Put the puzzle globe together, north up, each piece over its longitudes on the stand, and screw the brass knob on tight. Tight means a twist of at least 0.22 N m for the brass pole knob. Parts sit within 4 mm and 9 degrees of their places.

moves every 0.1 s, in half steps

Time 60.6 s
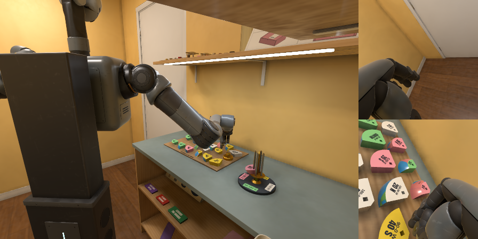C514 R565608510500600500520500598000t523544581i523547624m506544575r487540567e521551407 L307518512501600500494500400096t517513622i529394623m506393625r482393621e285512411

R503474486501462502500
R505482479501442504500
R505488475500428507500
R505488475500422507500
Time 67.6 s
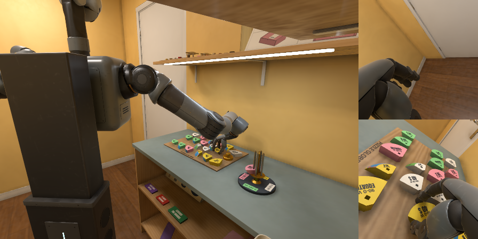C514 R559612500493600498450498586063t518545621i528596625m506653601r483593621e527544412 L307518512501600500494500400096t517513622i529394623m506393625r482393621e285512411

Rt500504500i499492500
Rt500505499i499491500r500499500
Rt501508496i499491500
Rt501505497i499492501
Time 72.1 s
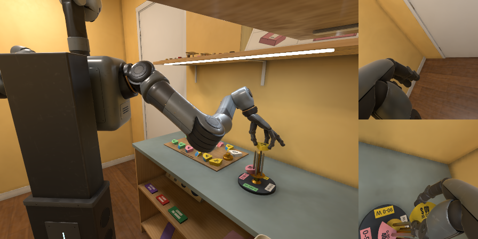C514 R584573437482597485598516485059t518545621i527588625m506653601r483593621e516539374 L307518512501600500494500400096t517513622i529394623m506393625r482393621e285512411

R501508502
R500510500
R500514500
R500518500500502500500
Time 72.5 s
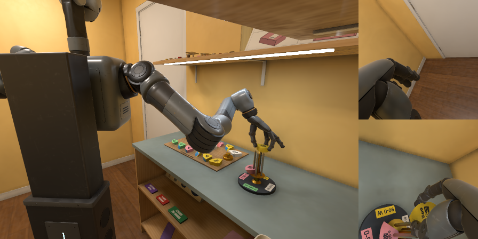C514 R584576437482597485598516485059t518545621i527588625m506653601r483593621e515540375 L307518512501600500494500400096t517513622i529394623m506393625r482393621e285512411

R500532500
R500546500500504500500e496506501
R503552501500504500500
R502554499500504500500
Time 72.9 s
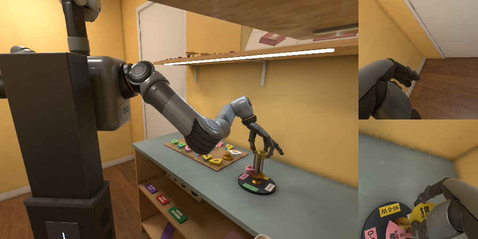C514 R584585437481597485597516482059t518545621i527588625m506653601r483592621e515541375 L307518512501600500494500400096t517513622i529394623m506393625r482393621e285512411

R500548500
R501538502500502500500
R500524500
R500512500
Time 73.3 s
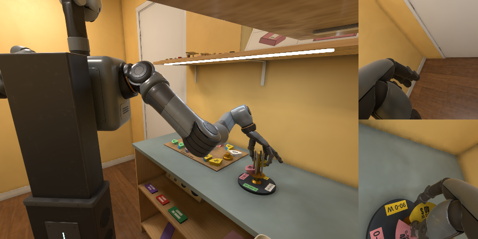C514 R584593437481597486597516480059t518545621i527588625m506653601r483592621e513544376 L307518512501600500494500400096t517513622i529394623m506393625r482393621e285512411

hold
hold
hold
Rt498484503i500502501r499509500
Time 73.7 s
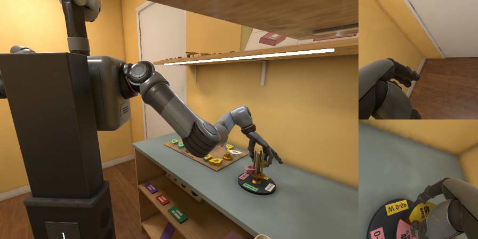C514 R584594437481597486597516481059t518545621i527588625m506653601r483593621e513544376 L307518512501600500494500400096t517513622i529394623m506393625r482393621e285512411

Rt497474504i500500501r499512499
Rt497469504i500499501r499514497
Rt499493501i500499501r499508499
Rt501509499i500500501r500501501
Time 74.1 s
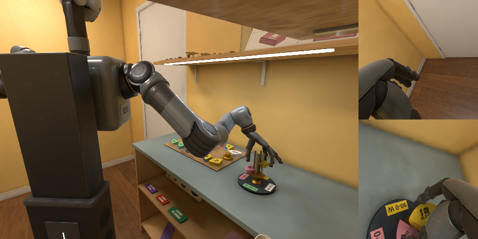C514 R584594437481597486597516481084t515520625i527589626m506653601r482608620e513544376 L307518512501600500494500400096t517513622i529394623m506393625r482393621e285512411

Rt502515498i500503500r500496502
Rt501511499i501506500
Ri501509499
Ri501510498
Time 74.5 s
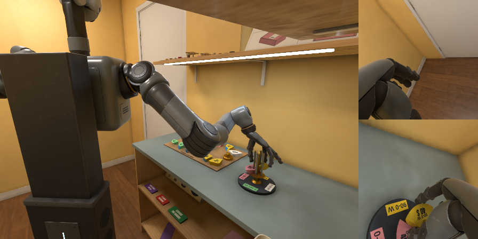C514 R584594437481597486597516481075t516534624i528598626m506653601r482603621e513544376 L307518512501600500494500400096t517513622i529394623m506393625r482393621e285512411

Ri501507498
Ri500503499
Rt500501500
Ri500499500
R500492500
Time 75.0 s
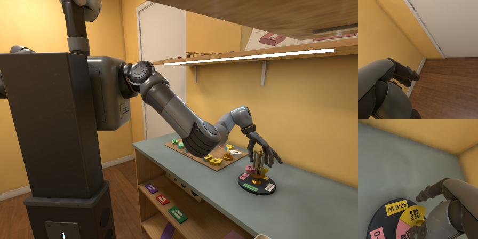C514 R584594437481597486597516481076t516535624i529602625m506653601r482603621e513544376 L307518512501600500494500400096t517513622i529394623m506393625r482393621e285512411

R500480500
R500464500
R500450500e511484495
R500436500
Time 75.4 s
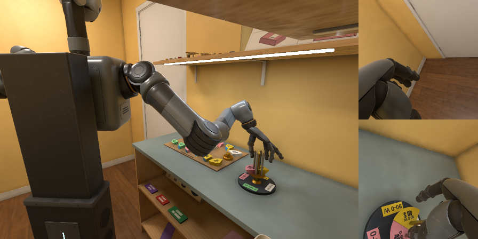C514 R584586437481597486597516480075t516535624i529601625m506653601r482603621e514542375 L307518512501600500494500400096t517513622i529394623m506393625r482393621e285512411

R500428500
R500432500
R500442500
R499460503
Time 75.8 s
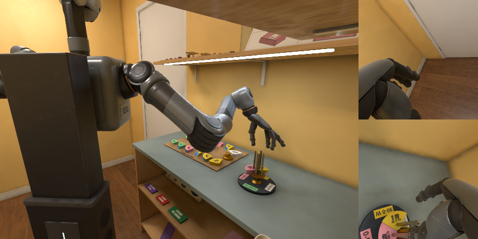C514 R584572437481597486597516481075t516535624i529601625m506653601r482603621e517539376 L307518512501600500494500400096t517513622i529394623m506393625r482393621e285512411

R500476500
hold
R500496500
R500500500
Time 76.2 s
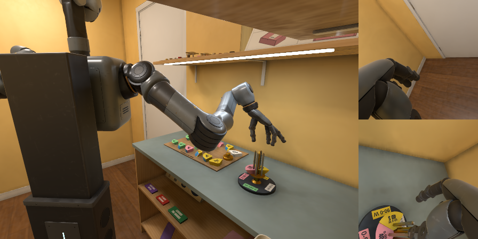C514 R584568437481597486597516481075t516535624i529601625m506653601r482603621e518539376 L307518512501600500494500400096t517513622i529394623m506393625r482393621e285512411

hold
hold
R500500500e493522515
Re482550534
R501500502e477562548
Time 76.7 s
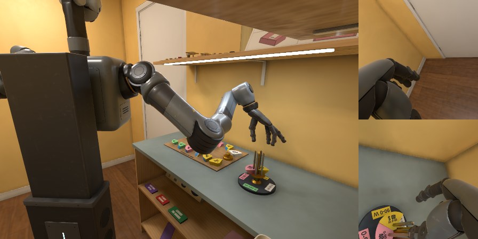C514 R584569437481597486597516481075t516535624i529601625m506653601r482603621e516544380 L307518512501600500494500400096t517513622i529394623m506393625r482393621e285512411

Re477558552
Re477552555
Re477544552
hold
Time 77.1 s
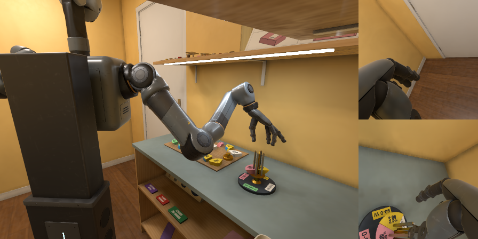C514 R584569437481597486597516480075t516535624i529601625m506653601r482603621e511556391 L307518512501600500494500400096t517513622i529394623m506393625r482393621e285512411

hold
hold
R492500510502494499500
R480500524502484499500
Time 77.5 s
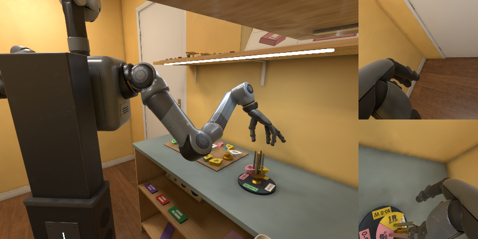C514 R583569438481597486597516482075t516535624i529601625m506653601r482603621e510556392 L307518512501600500494500400096t517513622i529394623m506393625r482393621e285512411

R460500544502472496500
R445498565505462497500
R429500580505450497500
R421504591506444498500
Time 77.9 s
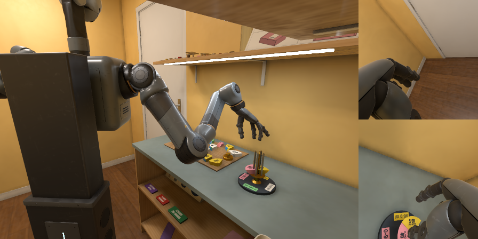C514 R572569451489598484598513511075t516535624i529601625m506653601r482603621e506559391 L307518512501600500494500400096t517513622i529394623m506393625r482393621e285512411

R418510596509442499500
R418518596509440499500
R418528596509440499500
R419534594510442500500
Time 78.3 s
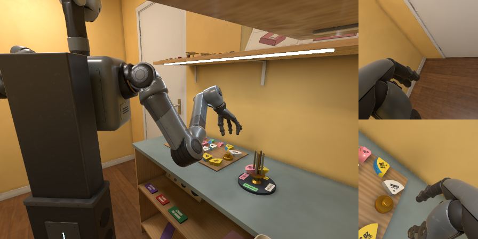C514 R554572472497599486584510554075t516535624i529601625m506653601r482603621e503561391 L307518512501600500494500400096t517513622i529394623m506393625r482393621e285512411

R421538593509442503500
R421540593509442503500
R421540593509442503500
R423540592508442504500
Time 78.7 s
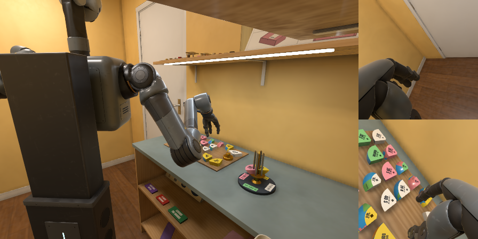C514 R536581493501600492552507585075t516535624i529601625m506653601r482603621e503562394 L307518512501600500494500400096t517513622i529394623m506393625r482393621e285512411

R423542592509442506500
R423540592509442506500
R422540595507442507500
R424542594507442507500
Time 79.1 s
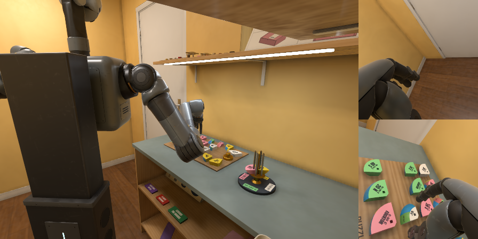C514 R519590513500600497510503599075t516535624i529601625m506653601r482603621e507562405 L307518512501600500494500400096t517513622i529394623m506393625r482393621e285512411

R424542594506442508500
R427540592506444508500
R437534582505450507500
R447528568503458505500
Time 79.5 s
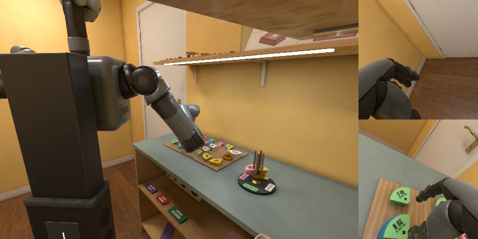C514 R502598533495600498468500595075t516535624i529601625m506653601r482603621e509561423 L307518512501600500494500400096t517513622i529394623m506393625r482393621e285512411

R462518548503470505500
R477512530502482503500
R490506514501492502500
hold
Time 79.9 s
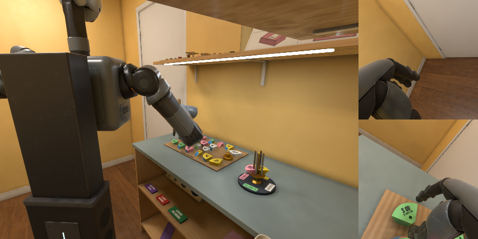C514 R496601541493600499453498588075t516535624i529601625m506653601r482603621e509559432 L307518512501600500494500400096t517513622i529394623m506393625r482393621e285512411

R502500499
hold
R500500500
R493506500499500503500
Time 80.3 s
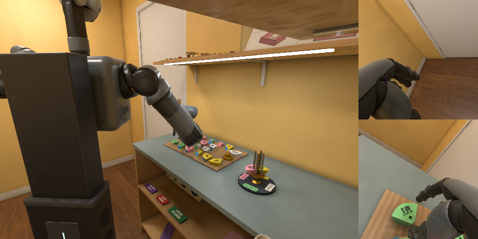C514 R496601540493600499453498588075t516535624i529601625m506653601r482603621e509559432 L307518512501600500494500400096t517513622i529394623m506393625r482393621e285512411

R484514501501500504500
R477526501502498506500
R471534500502498506500
R478536500501498504500
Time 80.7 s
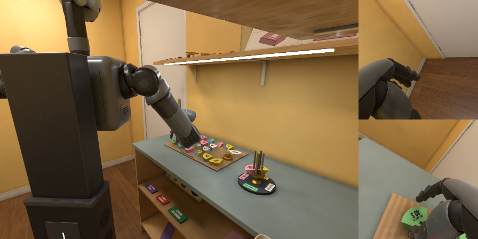C514 R491608541489599499453495588075t516535624i529601625m506653601r482603621e506561432 L307518512501600500494500400096t517513622i529394623m506393625r482393621e285512411

R493532500501500502500
R498522501
R500516500
hold
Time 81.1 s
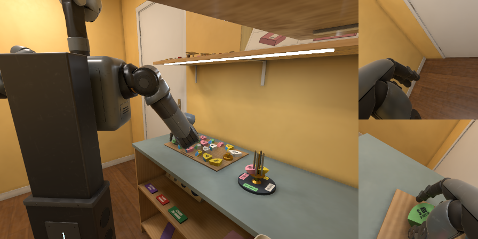C514 R490612541488599500453495588075t516535624i529601625m506653601r482603621e505562432 L307518512501600500494500400096t517513622i529394623m506393625r482393621e285512411

hold
hold
Rt502511497i500497500r501492500
hold
Ri500496500r501493500
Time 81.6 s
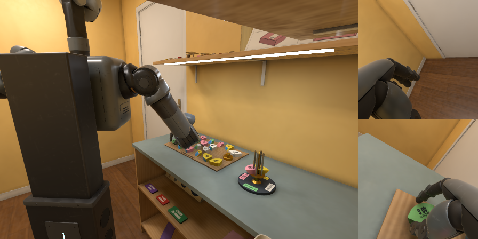C514 R490612541488599500453494588065t518544622i528598625m506653601r483596621e505562432 L307518512501600500494500400096t517513622i529394623m506393625r482393621e285512411

Ri500495500r500496500
Ri499495500
Rt500502499i499494500r500498500
Rt500503498i499492500r500497499
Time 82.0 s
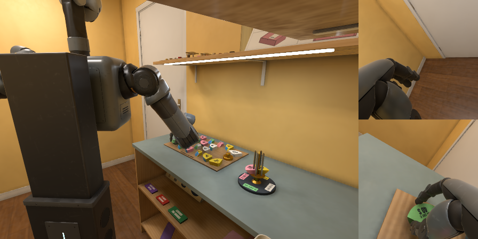C514 R490612541488599500453495588062t518545622i528594624m506653601r483593621e505562432 L307518512501600500494500400096t517513622i529394623m506393625r482393621e285512411

Rt501505497i499491500r500497499
Rt501507497i499491500r500497499
Rt502510495i499492501r500499500
Rt503513494i499494502r500500501
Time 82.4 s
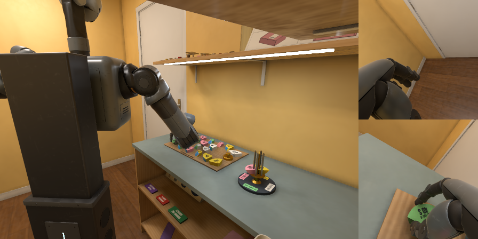C514 R490612541488599500453495588061t518545621i528592624m506653601r483592620e505562432 L307518512501600500494500400096t517513622i529394623m506393625r482393621e285512411

hold
hold
R500494500
R502486499
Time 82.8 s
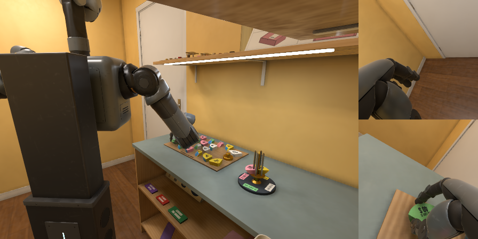C514 R490611541488599500453494588060t519547620i528594625m506653601r483593621e505562432 L307518512501600500494500400096t517513622i529394623m506393625r482393621e285512411

R502474496
R506462491500498500500
R517456476500494500500
R534454457500490500500
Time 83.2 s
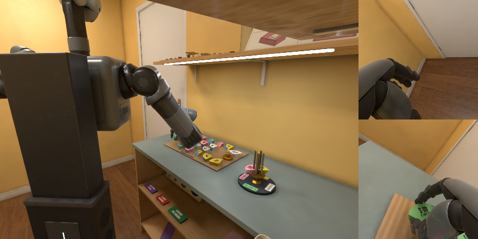C514 R493603537489599500450494586059t519547620i528594625m506653601r483593621e508561430 L307518513501600500494500400096t517513622i529394623m506393625r482393621e285512411

R554456434500484500500
R567460415500480500500
R575464405500478500500e534476430
R579464399498478501500
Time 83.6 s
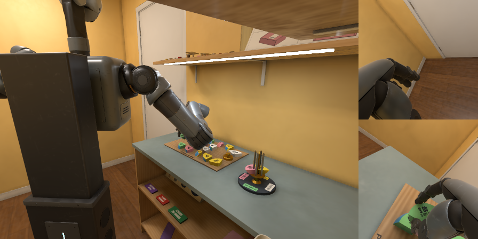C514 R508594518489599499438494578059t519547620i528594625m506653601r483593621e516556416 L307518512501600500494500400096t517513622i529394623m506393625r482393621e285512411

R579466397498476501500
R581466398500476500500
R581464398499476498500
R581464398497476499500
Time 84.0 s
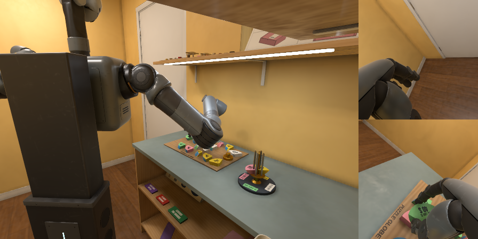C514 R526586496491600497425495566059t519547620i528594625m506653601r483593621e522549402 L307518512501600500494500400096t517513622i529394623m506393625r482393621e285512411

R582464397498476501500
R582466397498478501500
R582466397499478498500
R581466396499476498500e522446461
